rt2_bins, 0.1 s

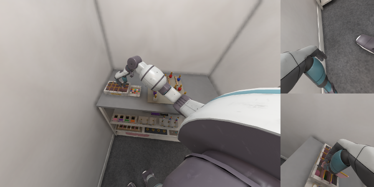R 697 -221 971, 3 -1 -100, 65 76 1, 0, tips 22 48 153, 30 68 155, 6 69 155. L 78 366 272, -48 25 -84, -85 9 51, 119, tips 22 14 152, 30 -130 154, 6 -130 154. Base. Head -32 49. Camera 103 -40 1540, 56 -35 -75, -52 -85 0

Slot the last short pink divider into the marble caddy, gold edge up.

0 129 129 126 127 129 129 255 128 128 128 128 128 128 128 128 128 128 128 128 128 128 128 0 128 128 128 128 128 128 128 128 128 128 128 128 128 128
